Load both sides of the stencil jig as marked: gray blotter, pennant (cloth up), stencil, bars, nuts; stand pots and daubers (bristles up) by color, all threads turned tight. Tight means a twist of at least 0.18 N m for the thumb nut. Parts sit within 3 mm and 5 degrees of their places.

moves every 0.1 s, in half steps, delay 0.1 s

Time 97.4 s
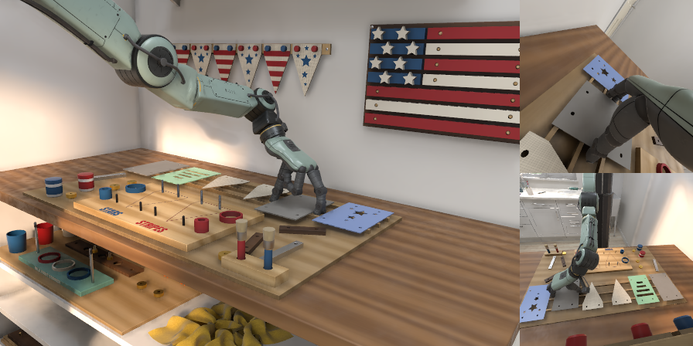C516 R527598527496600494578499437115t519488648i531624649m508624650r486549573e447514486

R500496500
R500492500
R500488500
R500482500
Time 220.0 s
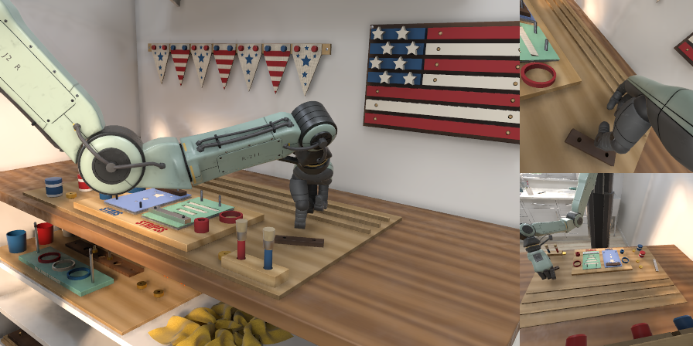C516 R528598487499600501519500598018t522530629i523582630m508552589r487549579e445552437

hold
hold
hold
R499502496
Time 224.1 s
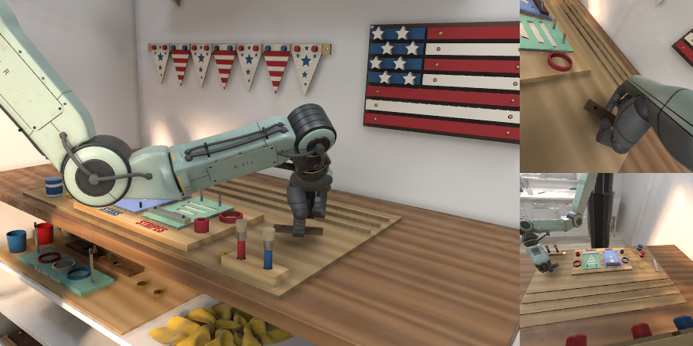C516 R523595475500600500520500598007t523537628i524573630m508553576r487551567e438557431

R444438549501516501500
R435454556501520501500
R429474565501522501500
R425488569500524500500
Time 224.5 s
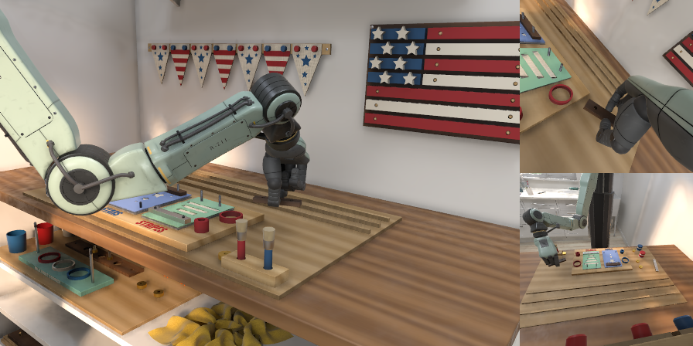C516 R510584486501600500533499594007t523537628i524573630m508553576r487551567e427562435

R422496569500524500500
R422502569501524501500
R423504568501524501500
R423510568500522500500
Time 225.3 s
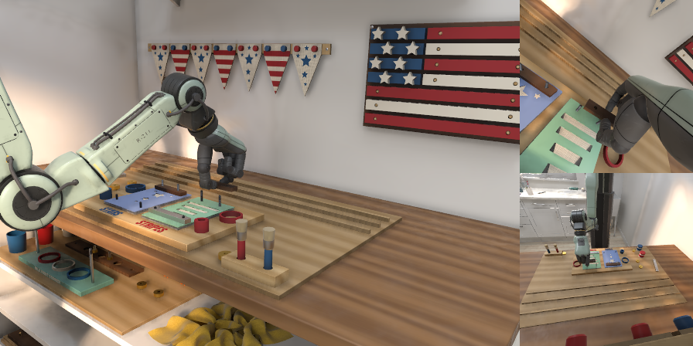C516 R479586515501600501563499578007t523537628i524573630m508553576r487551567e403570439

R493508507
R500506500
R500506500
hold
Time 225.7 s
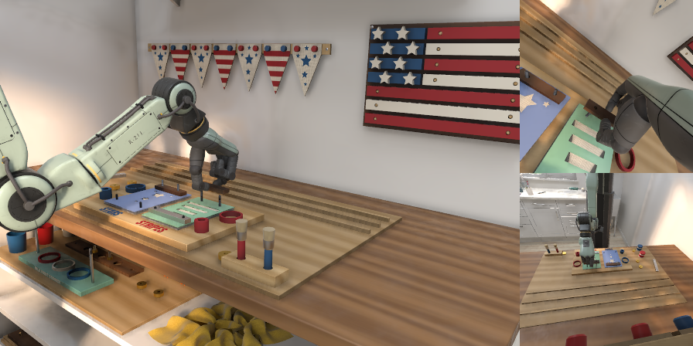C516 R476588516501600501565499576007t523537628i524573630m508553576r487551567e403570439

hold
hold
R499502496503502494500
R499504496504502490500
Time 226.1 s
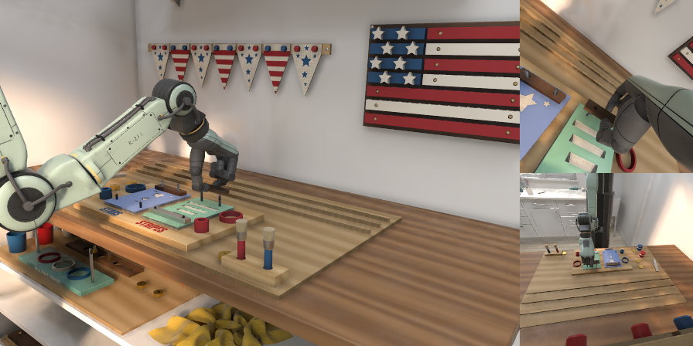C516 R476589516502600502565497576007t523537628i524573630m508553576r487551567e401570438

R497504497
R499506499
R501510501
R501514501
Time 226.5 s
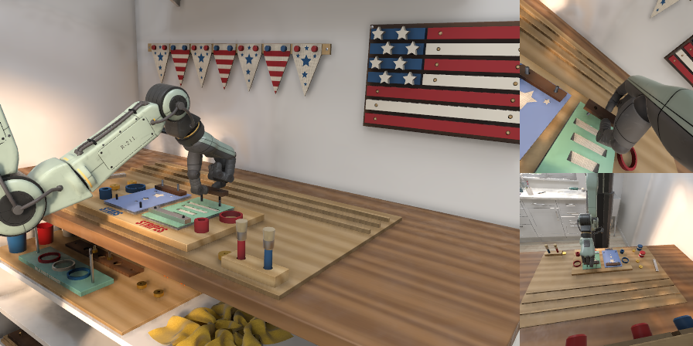C516 R476590516505600503565495576007t523537628i524573630m508553576r487551567e399571436

hold
hold
hold
hold
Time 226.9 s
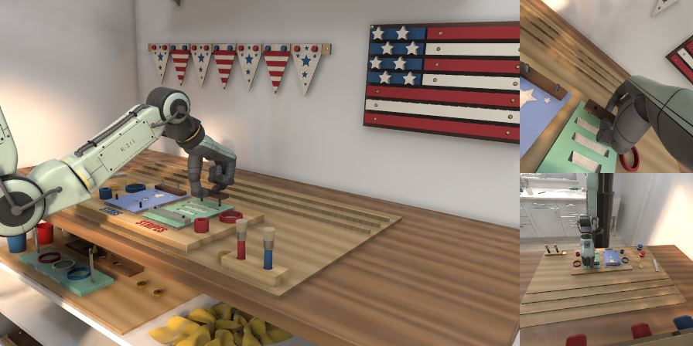C516 R476591516505600503565495576007t523537628i524573630m508553576r487551567e399571436

R501506499
R501512499
R500516500
R500516500
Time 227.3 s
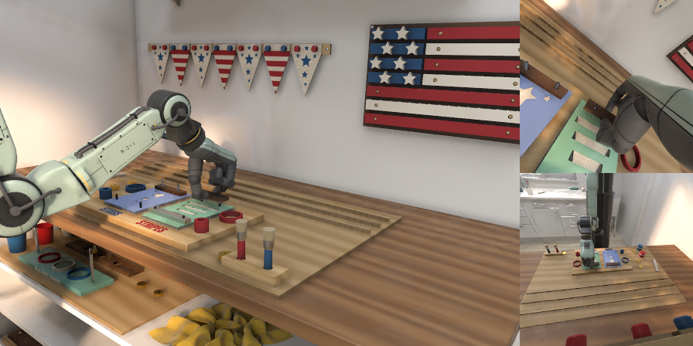C516 R476594516505600503565495576007t523537628i524573630m508553576r487551567e399571435

R500514500
R499514499t501503500i501495498r500501500
R499510499t500501500i500498499
Rt500500499i500501500r500499500
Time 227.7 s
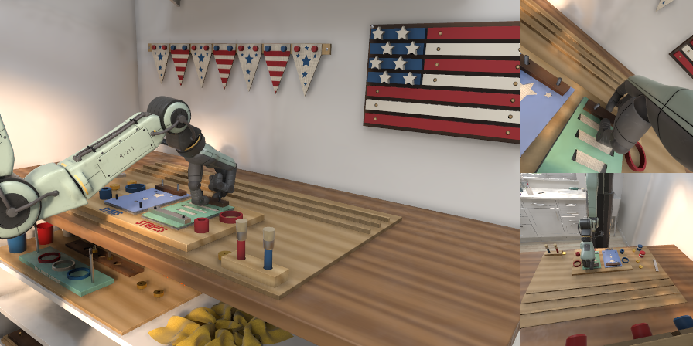C516 R476596516505600503565495576008t523536629i524573631m508553576r487551567e398571435

R500502500t500499499r500499500
Ri500501500
Rt500498500
Rt500497501i500503500
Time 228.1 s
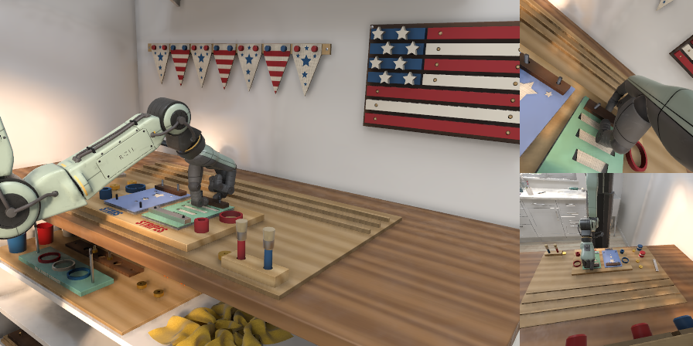C516 R476597516505600503565495576010t523535628i524575631m508553576r487550567e398571435

Rt500493501i499509500m500499504r500499504
Rt500493502i498509500m500500507r500499506
Rt500494501i499505500m500500507r500499506
R493494504500496500500t500502500i500498500m500500509r500499509
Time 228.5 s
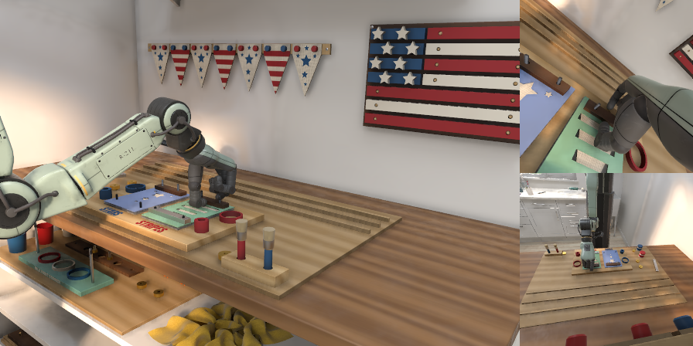C516 R476596516505600503565495576021t522528629i523584631m508553583r487549573e398571435

R475480523500488500500t500503499i500496499r500499506
R456464543500482500500t500505498i500495498m500500501r500500501
R439458555499474501500t500506498i501495498m500500496r500500496
R430460563499470501500t500500501i500500501m500500501r500500501
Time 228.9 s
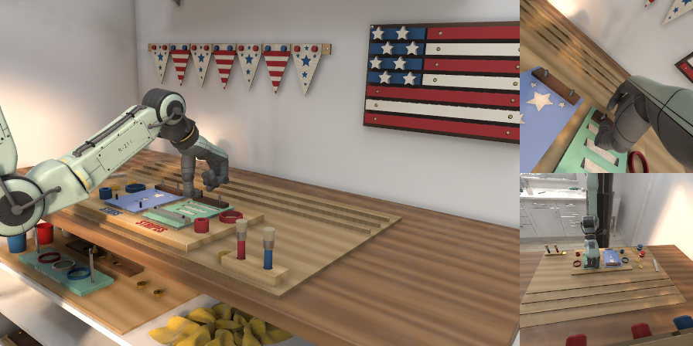C516 R467590524505600503554495584013t522533627i523578629m508553586r487549577e399571438

R425476569499468501500t500497501i500501501
R421492571499466501500t500498501i500502501
R422498572500466503500
R422500572500466503500
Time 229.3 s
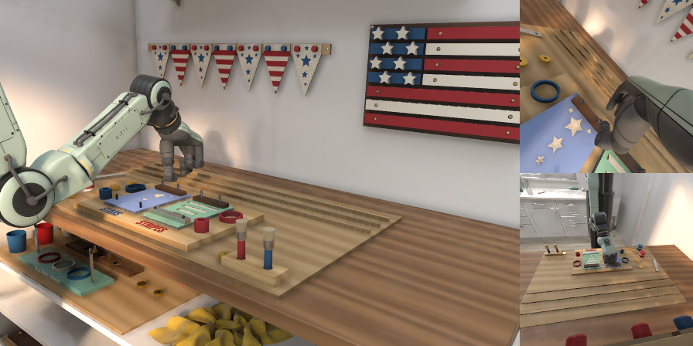C516 R450587539504600502532497595015t522532628i524579630m508553589r487548579e399569445

R422500572500466503500
R421502571499466501500
R422500572500466503500
R422500572500466503500
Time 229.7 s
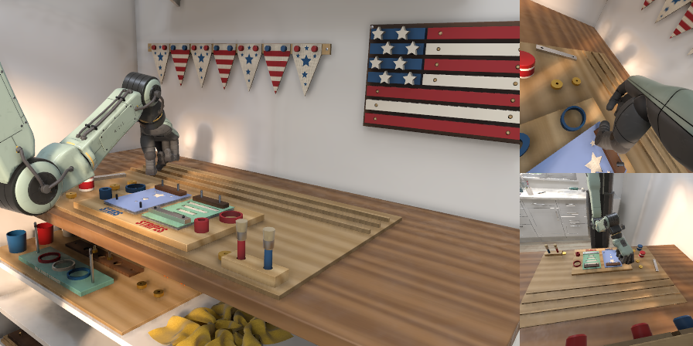C516 R433587555502600502507498600015t522532628i524580630m508553589r487548579e400567454

R421500574500466503500
R419500572500466500500
R421500571500466500500
R422500572500466503500
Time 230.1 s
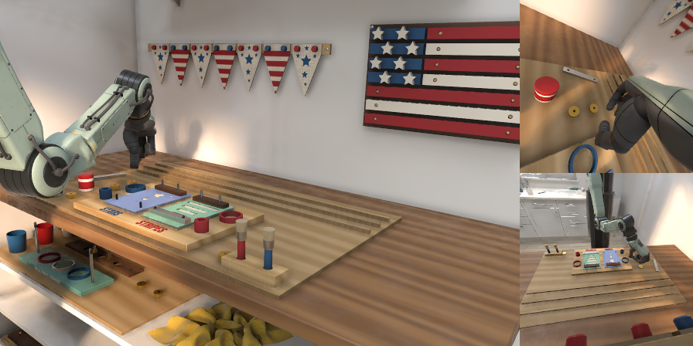C516 R415587570502600501481500598015t522532628i524580630m508553589r487548579e399562466

R424504574500466503500
R423514571500466500500
R428532566500468500500
R436544558501474501500
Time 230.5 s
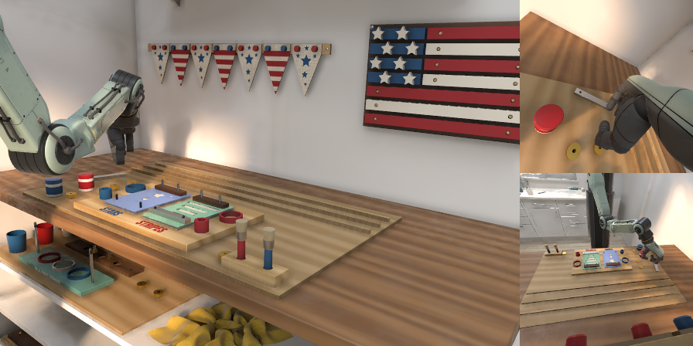C516 R398591586502600500456501590015t522532628i524580630m508553589r487548579e397555479

R449546548501478501500
R464538535501484501500
R483520517
hold
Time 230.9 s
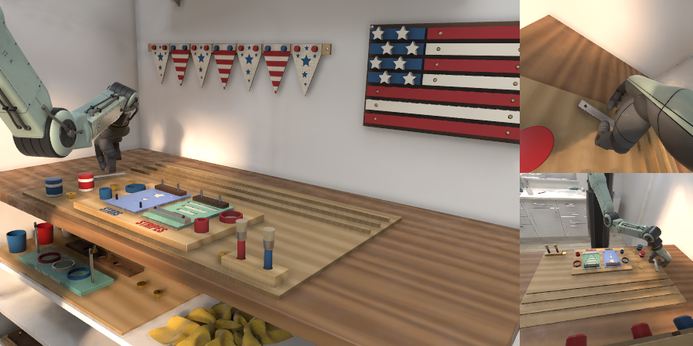C516 R389598593501600499446501584015t522532628i524580630m508553589r487548579e395550486

hold
R501500499
R500502500
R500512500
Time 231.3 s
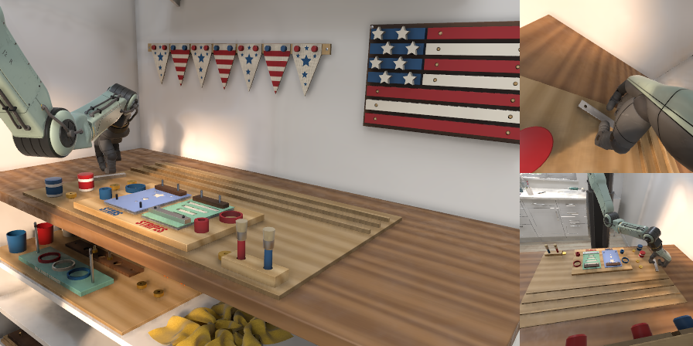C516 R389598593501600500446500584015t522532628i524580630m508553589r487548579e395550486

R501520499
R500520497501498501500
R499516499t500502500i500498500
R500512500t500505500i500496500
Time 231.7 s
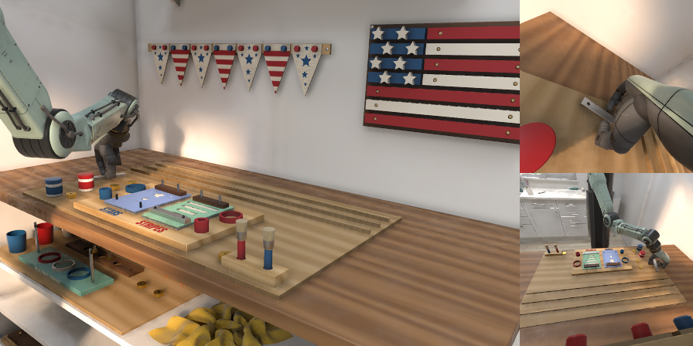C516 R389603593500600501445500584014t522533628i524579630m508553589r487548579e395550485

Ri500496500
Ri500497500
R501502499t500502500i501496500
Ri501496500
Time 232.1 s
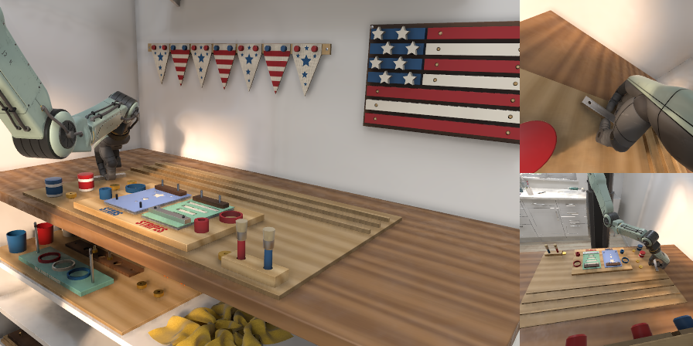C516 R389603593500600501445499584007t523538628i524574630m508553589r487548579e395550485

Rt499502500i500496501
Rt500499500i499500500
Rt500501499i500499499m500500499r500500499
Rt501504498i501497498m500500496r500500496
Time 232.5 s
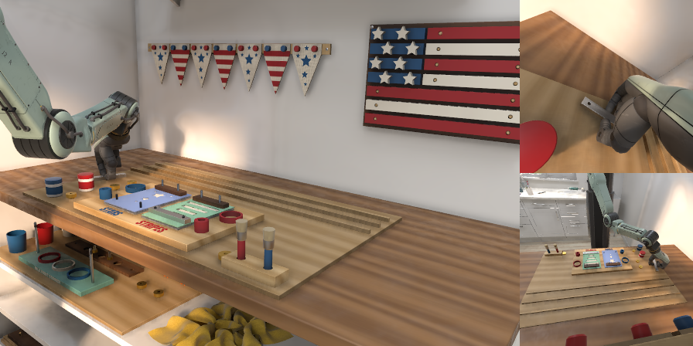C516 R389603593500600501445499584006t522538628i524573630m508553589r487548579e395551485

R500500500i501496498
R500496500t501505498i501495499m500500496r500500496
R500492500m500500496r500500497
R500486500m500500496r500500497
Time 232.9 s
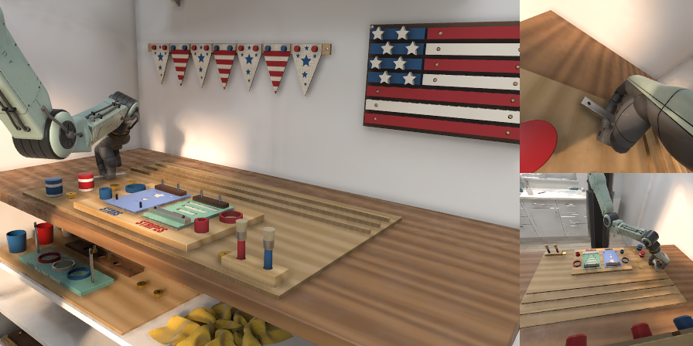C516 R390603593500600501445500584004t523539628i525571630m508553583r487548574e395551485

R500480500t500505499i500495498m500500496r500501497
R500476500m500500496r500501497
R500478500i501494498m500500497r500501497
Rt501506498m500501497r500501497
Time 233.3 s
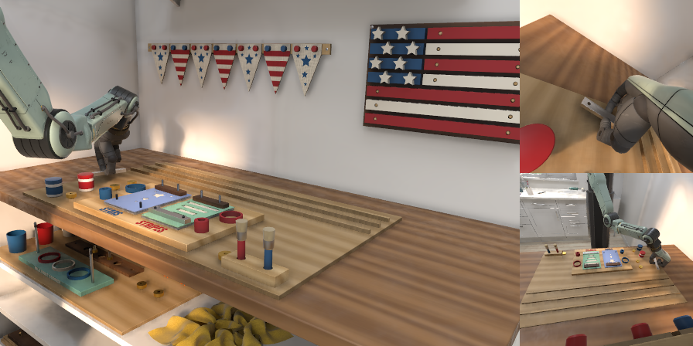C516 R390598593500600501445499584004t522539628i524571630m508553578r487550570e395550485

R500496500
hold
Rm500500499r500502499
R503494494500504500500
R511480474500512500500
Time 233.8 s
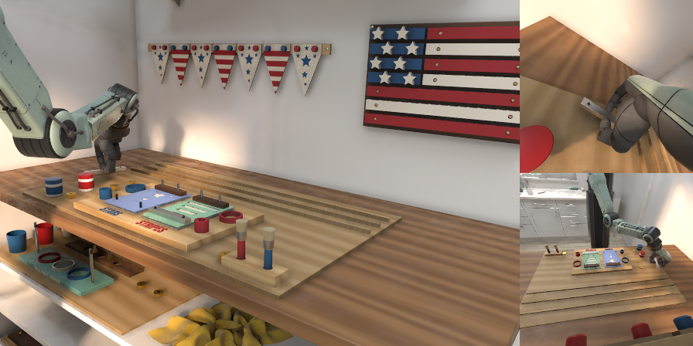C516 R390598593500600501446500584004t522539628i524571631m508554576r487552567e395551485

R520466456500520500500
R527458443500526500500
R530456434501530501500
R535468423499534501500
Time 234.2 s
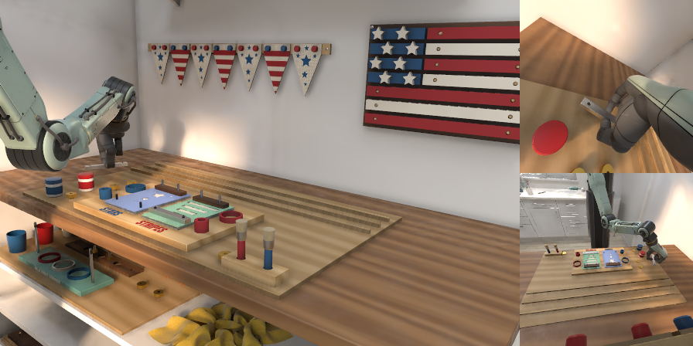C516 R394590583500600502460498592004t522539628i524571631m508554576r487552567e395559473

R541482414499540501500
R544494409500542500500
R542500407500542500500
R542500407500542500500
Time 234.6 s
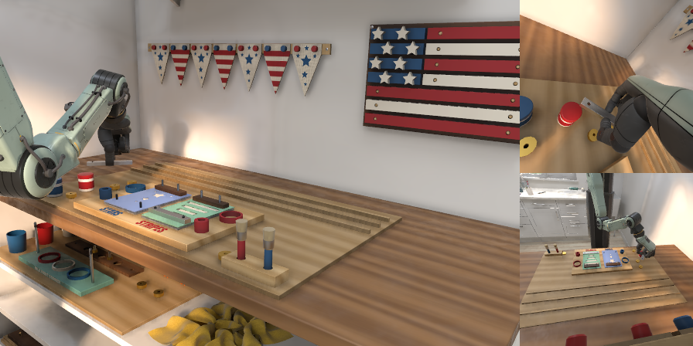C516 R403586564500600503489497599004t522539628i524571631m508554576r487552567e392567455

R544502409500544500500
R545502407499544499500
R544502406499542499500
R542502407499542499500
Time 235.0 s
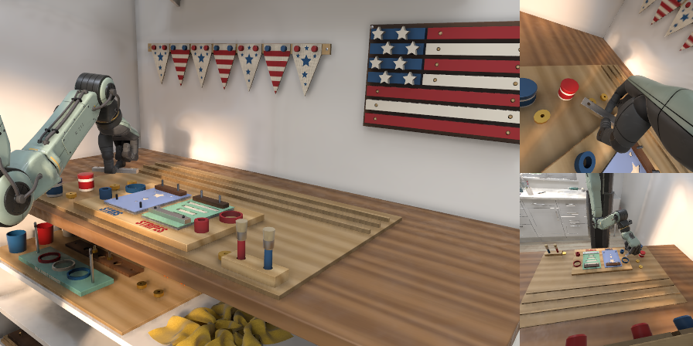C516 R413586544500600504522496598004t522539628i524571631m508554576r487552567e388572437

R544504409499544499500
R542510410500542500500
R542516413500540500500
R537520424499536499500
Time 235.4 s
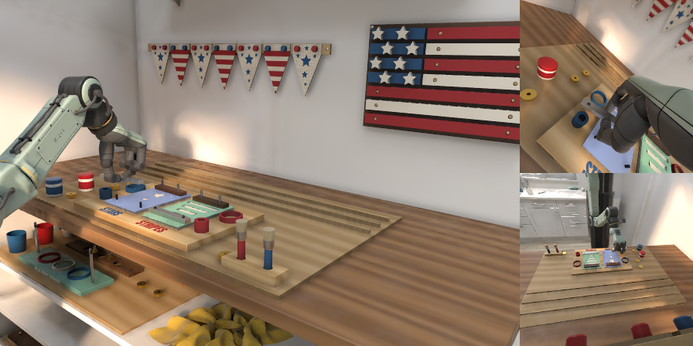C516 R423588524501600505551495586004t522539628i524571631m508554576r487552567e383573421

R527520440499528499500
R516514466499516499500
R505510489
R501508499
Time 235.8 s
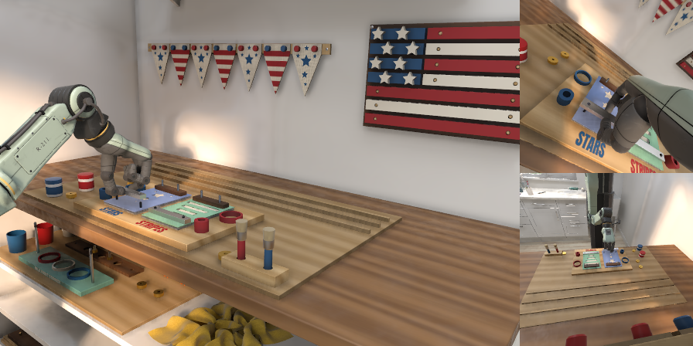C516 R428591514502600505565495576004t522539628i524571631m508554576r487552567e380573414

R500506500499500499500
hold
hold
R501504501503500497500
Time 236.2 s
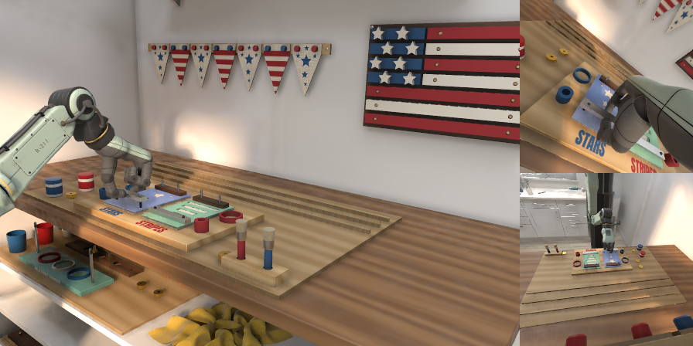C516 R428592514503600504565495576004t522539628i524571631m508554576r487552567e380572413

R501506501506500494500
R501506499
hold
R501502501
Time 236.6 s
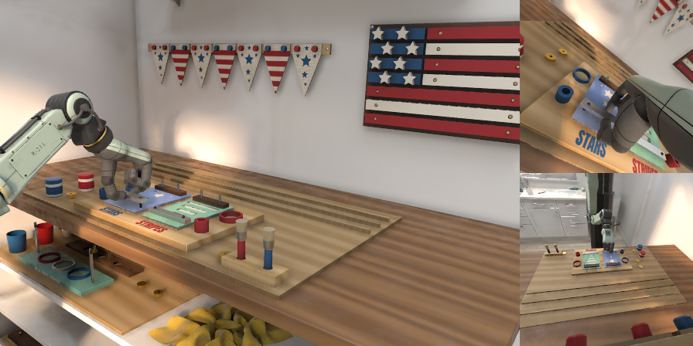C516 R428593514505600506565492575004t522539628i524571631m508554576r487552567e379572411

R500504503
R500510500
R499514499
hold
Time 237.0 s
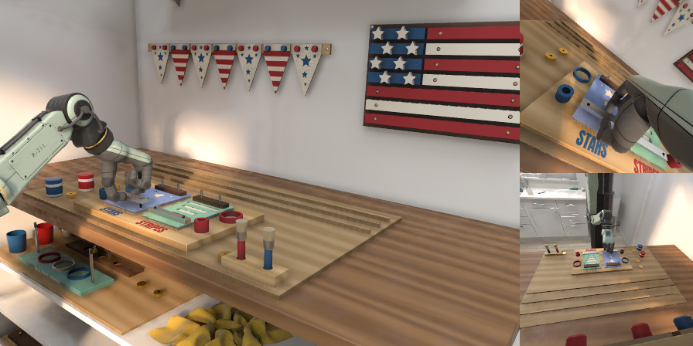C516 R428595514505600506565492576004t522539628i524571631m508554576r487552567e379572410

R500502500
hold
Rt501505498i501494496
R500500500
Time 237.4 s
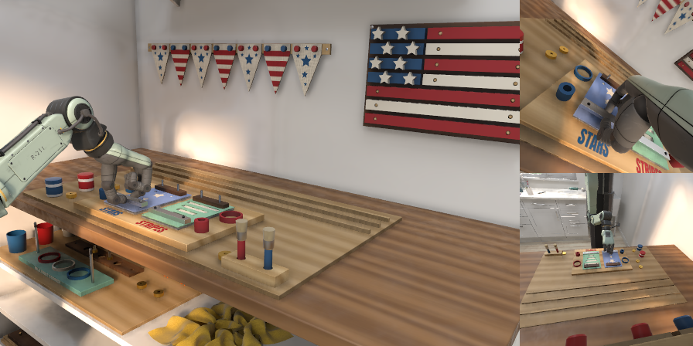C516 R428595514505600506565492576004t522539628i524571631m508554576r487552567e379572410

R500504500
R500510500t501504499i501495498
R500508500t500501500i500498500
R500504500t500499500i500501500
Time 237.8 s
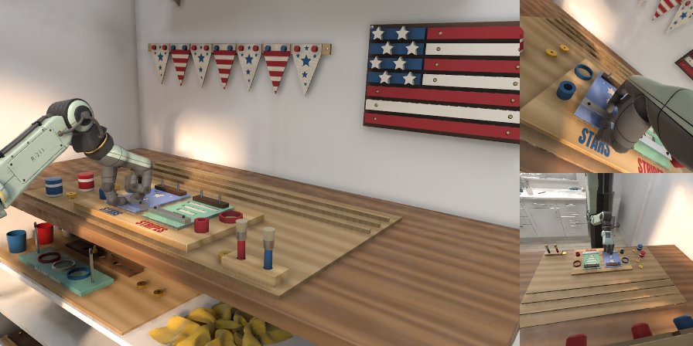C516 R428597514505600507565492576005t523539628i524571631m508554576r487552567e379572410

hold
Rt500499500i500501499
Rt500498501
Rt500496501i499503500
Rt500491502i499508500m500499504r500498503
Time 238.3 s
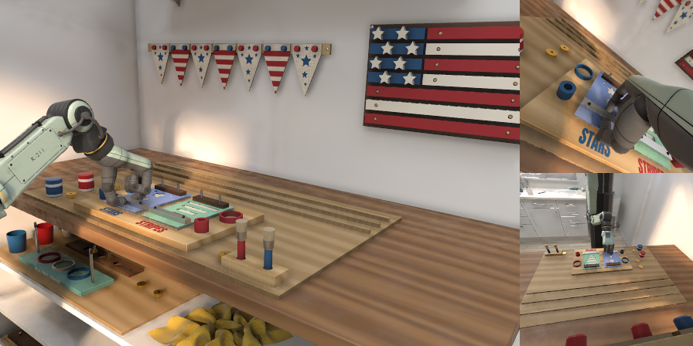C516 R428597514505600507565492576007t522537628i524574630m508554576r487552567e379572410

Rt500490503i499508500m500498508r500497507
Rt500491502i499505500m500498509r500497508
Rt500493501m500500508r500499507
Rt500497500m500501506r500499506
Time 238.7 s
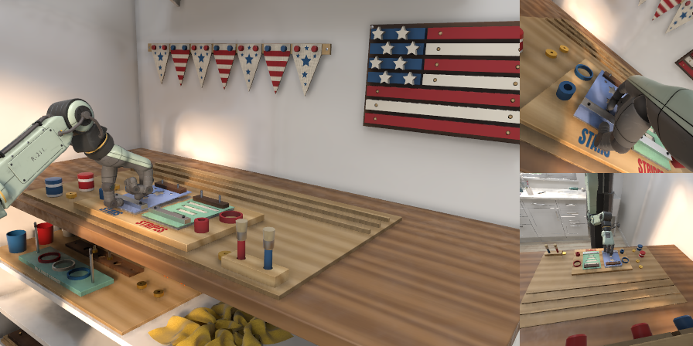C516 R428597514505600507565492576019t522528629i523581630m508551586r487549576e379572410

R500490500499500501500t500501500i500499500
R500474500494500503500t500504499i500497499m500501500r500501500
R501462501492500506500t501506498i501495498m500500496r500500496
R501460501490500507500t501506499i501495499
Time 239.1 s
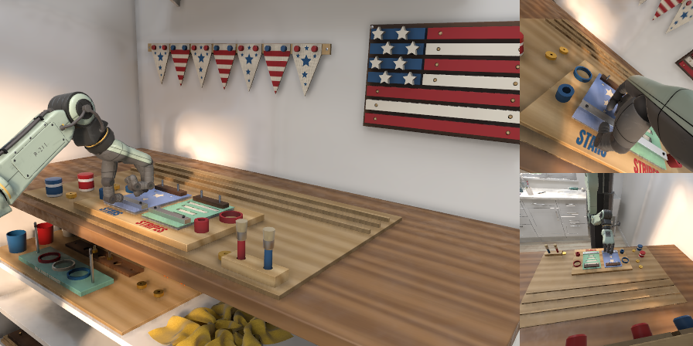C516 R428592514503600503565496576015t522532627i523578629m508553587r487549577e381573414

R501472501t500500501i500503501m500500502r500500502
Rr500500504
R500498500i499504501
hold
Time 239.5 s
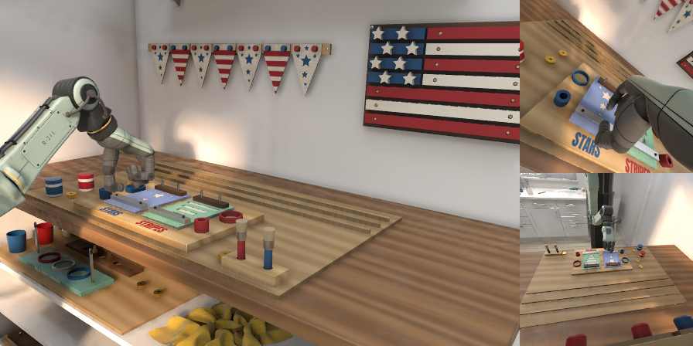C516 R428588514501600501565499576016t523532628i523581630m508553589r487548580e382573418

hold
R500500500t500498503i500503505m499500503
Rt500488514i500515516m499500519
Rt500475520i501531519m498521545
Rt498463514i506533512m500559553
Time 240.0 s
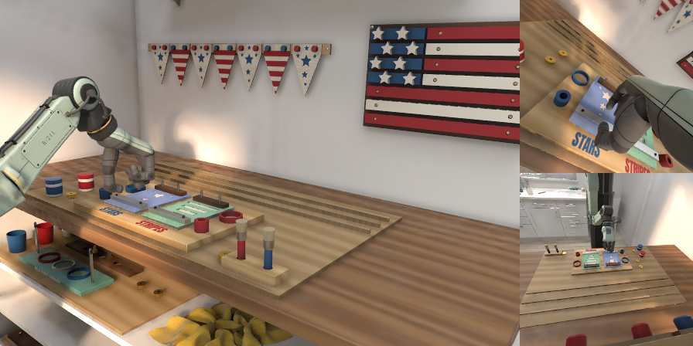C516 R428588514501600501565499576030t523524639i522593644m507552604r487548580e382573418

Rt498470505i506522503m501564537
Rt498482499i506508499m502542512
Ri503505499m501520500
Rm501510499
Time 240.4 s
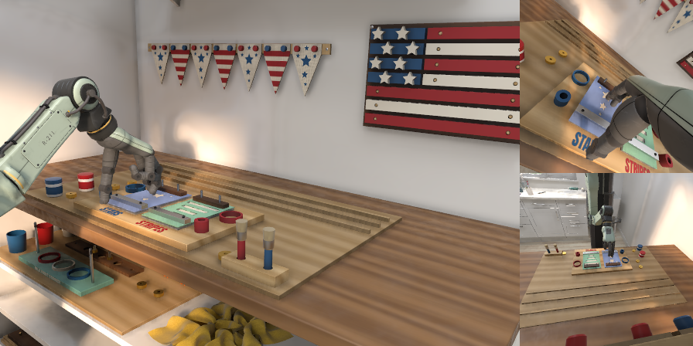C516 R428588514501600501565499576111t520488648i529619651m508617651r487548580e382573418

hold
R499498504500498500500t500502501i501499500m500496500
R492492517500490500500t500505501i501495500m500491500
R485484530500482500500t500508501i500493500m500489500
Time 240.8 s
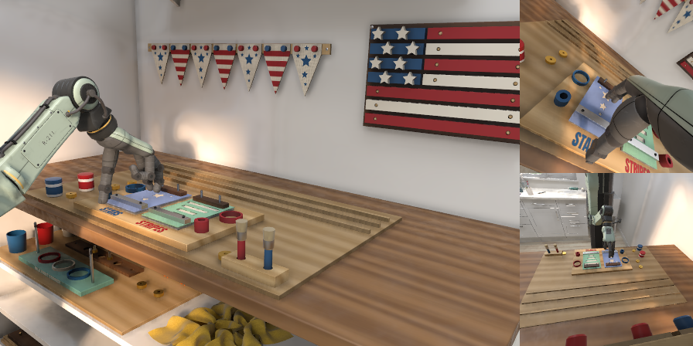C516 R428588515501600501564499577113t520488648i531619651m508622650r487548580e383573420

R482480539500476500500t500510501i500495499m500490500
R481478546500472500500t499509500i500496498m500490500
R477480550500468500500t499507499i500495499m500489500
R475484551501466501500t500505499i500493500m500489500
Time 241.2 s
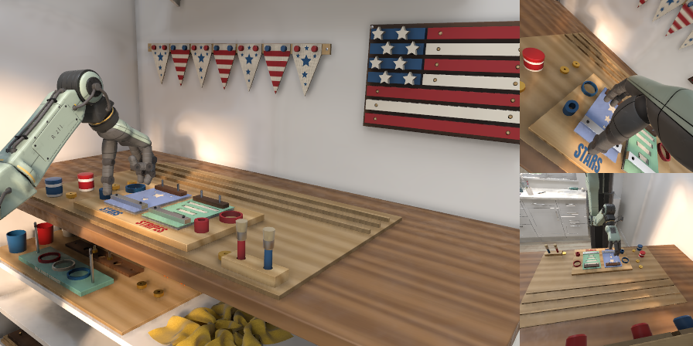C516 R424584524501600500548499588089t520501650i530611650m508608650r487548580e386573429

R474488553503466500500t500507500i500491500m500489500
R476492554503468500500t500509500i500490500m500490500
R474496556501466501500t500510500i500491500m500490500
R474500556501466501500t500509500i500491500m500489500
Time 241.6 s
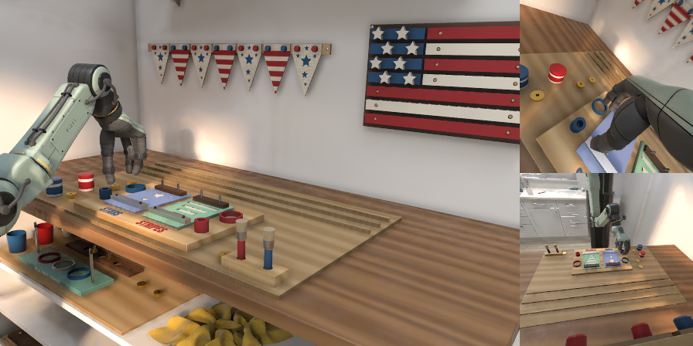C516 R418581536501600501524498597068t519510649i530599650m508594650r487548580e390571438

R476502554503466500500t500509500i500490500m500495500
R474504553503466500500t500510500i500489500m500495500
R474508553501468501500t500510500i500494500m500497500
R475516551501468501500t500509500i500495500
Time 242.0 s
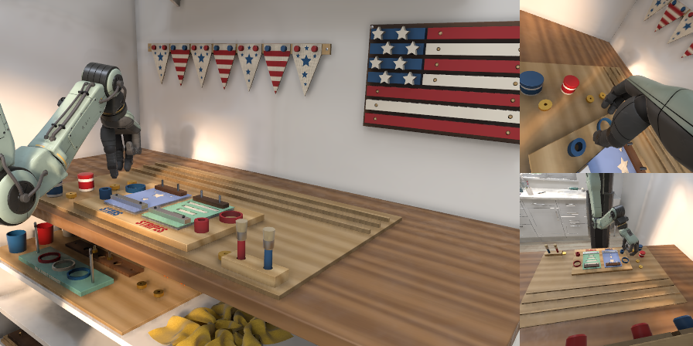C516 R412582548501600502498498600045t519522649i530587651m508585650r487548580e393569448

R478526548501470501500t500503499i500496499m500497499r500500499
R480532544503472500500i500498500m500499500r500501500
R482530539503476500500t500502500i500499500r500500501
R485528533501480501500t500504500i500498500m500499500r500500499
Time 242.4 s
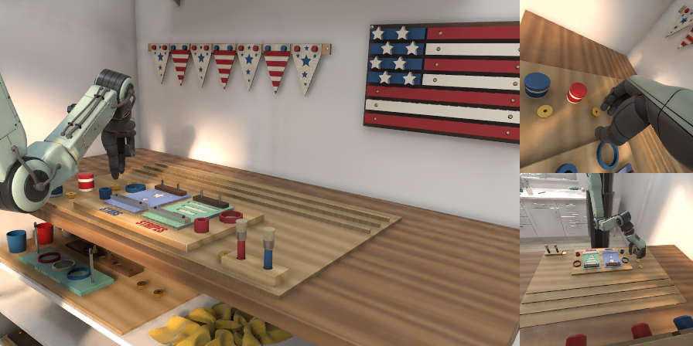C516 R407588558500600503475497597037t519527648i530583650m508582650r487549580e395567455

R488524527501482501500t500499500i500500499m500501500r500499500
R490518521503486500500t500501500m500501500
Ri500501500m500501500r500500501
R499502501t500501500
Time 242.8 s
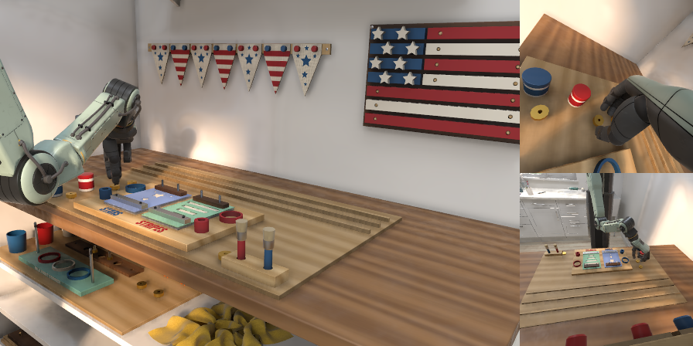C516 R404593564500600503464497593035t519529649i530583649m508583650r487548580e396566459

hold
hold
R500510500499500501500
R499520499497500500500
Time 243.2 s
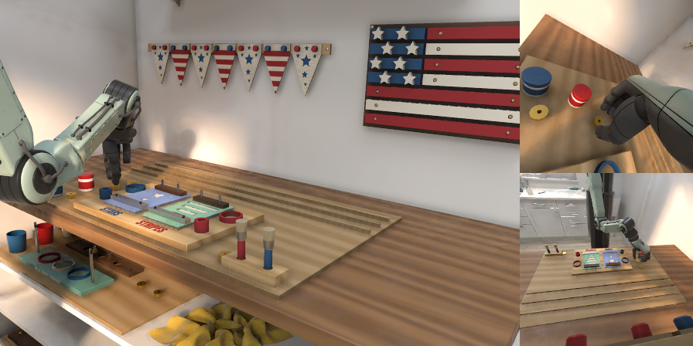C516 R404593564499600504464496593034t520529649i530583650m508583650r487548580e396566458

R499522499
R499518499t500501500i500499500m500498500
R501512499t500505500i500496500m500495500
R500506500i500496500m500495500
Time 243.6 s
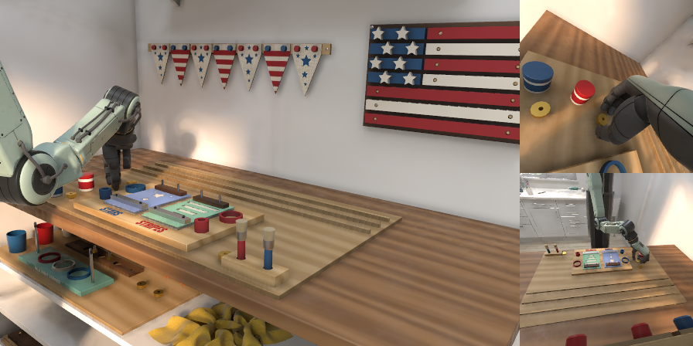C516 R404597564499600502464498593033t520530649i530582650m508582650r487548580e395566457

R500502500t500504500i500495500m500496500
Ri500499500r500500499
Rt500506499i500497500m500497499r500500497
Rt500509498i500496499m500495498r500500496
